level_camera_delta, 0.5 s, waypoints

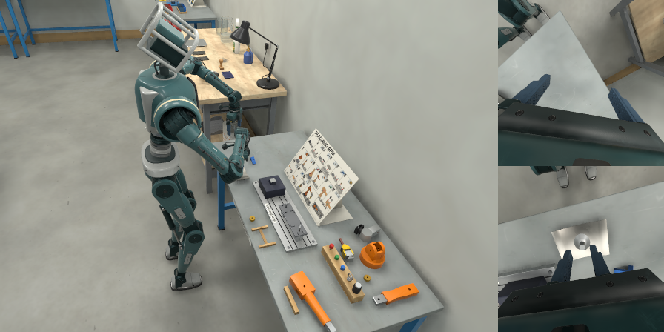R 6 1132 1421, 0 100 0, -31 0 95, 34. L -38 1092 1734, 1 100 0, 49 0 87, 110. Base. Camera 1956, 3 62 78, 100 -5 0

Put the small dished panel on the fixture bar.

R499533503500500499500 L500500500 B500500500
